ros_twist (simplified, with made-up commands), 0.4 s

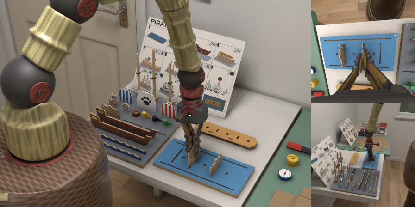R 532 -122 47, -9 -14 -99, -21 97 -12, 3. Base. Camera -508 -922 1207, 59 55 -59, 67 -74 -2

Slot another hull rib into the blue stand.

twist: {linear: {x: 0.002, y: 0.004, z: -0.013}, angular: {x: 0.00, y: 0.00, z: 0.00}}
gripper: {position: 0.000}
cmd_vel: {linear: {x: 0.000, y: 0.000}, angular: {z: 0.000}}
